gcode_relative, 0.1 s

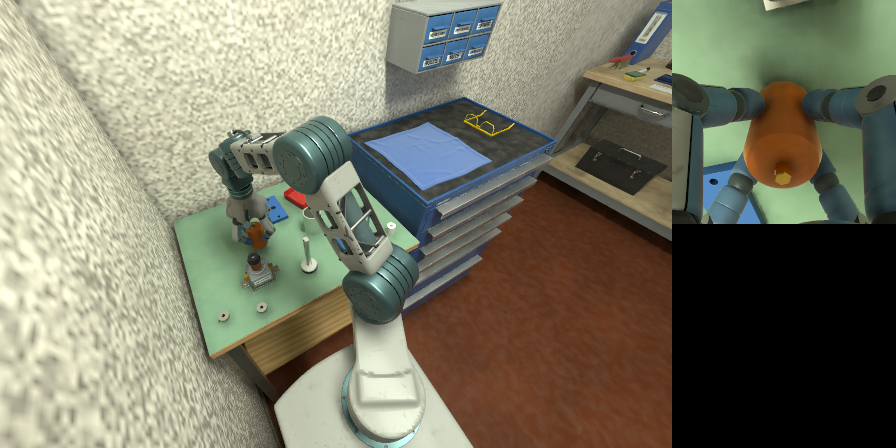R 590 98 906, 0 0 -100, 82 57 0, 45, tips 0 -33 156, 31 0 157, 0 31 156, -33 0 156. Base. Camera 10 127 1532, 59 -31 -74, -46 -89 0

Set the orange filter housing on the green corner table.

G91 G1 X0.2 Y0.2 Z-2.4 A0.0 B0.0 C0.0 S30.0
